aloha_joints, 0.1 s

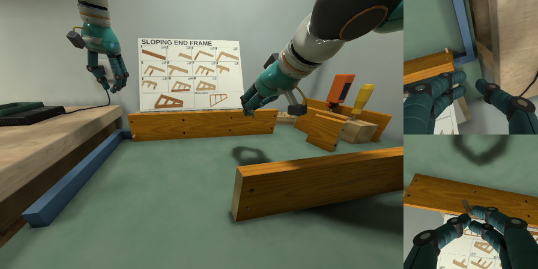R joints 86 64 -76 121 -144 66 158, 568 -139 143, 73 13 -67, -31 94 -16, 0, tips 0 -8 145, 12 10 147, -12 4 146. L joints 108 58 -87 74 -92 83 121, 630 276 195, 21 19 -96, 13 97 22, 12, tips 0 15 146, 12 -15 147, -12 -14 147. Torso joints 455. Base. Head 0 25. Camera 198 0 232, 91 0 -42, 0 -100 0
[1.890, 1.017, -1.524, 1.296, -1.599, 1.445, 2.109, 0.10, 0.000, 0.015, 0.146, 0.012, -0.015, 0.147, -0.012, -0.014, 0.147, 1.504, 1.121, -1.325, 2.116, -2.518, 1.158, 2.765, 0.00, 0.000, -0.008, 0.145, 0.012, 0.010, 0.147, -0.012, 0.004, 0.146, 0.455, 0.000, 0.000, 0.000, 0.000, 0.435]

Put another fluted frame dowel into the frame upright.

[1.850, 0.888, -1.538, 1.082, -1.608, 1.433, 2.171, 0.10, 0.000, 0.015, 0.145, 0.012, -0.015, 0.147, -0.012, -0.014, 0.147, 1.522, 1.037, -1.372, 2.167, -2.592, 1.264, 2.707, 0.00, 0.000, -0.005, 0.144, 0.012, 0.005, 0.145, -0.012, 0.003, 0.146, 0.455, 0.000, 0.000, 0.000, 0.000, 0.434]
